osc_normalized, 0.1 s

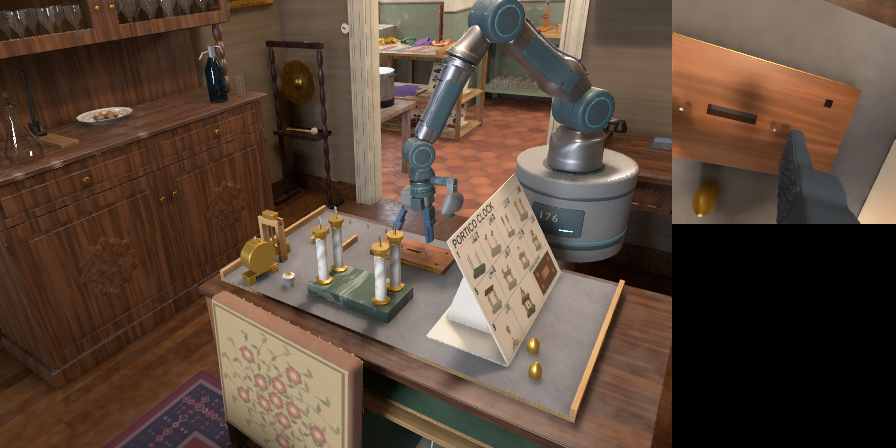R 451 -275 88, 0 13 -99, 1 99 13, 90. Base. Camera 1617 285 796, -71 -54 -45, -58 81 -6

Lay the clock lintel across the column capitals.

[-0.001, -0.001, -0.055, -0.002, -0.004, 0.000, -1.00, 0.000, 0.000, 0.000]
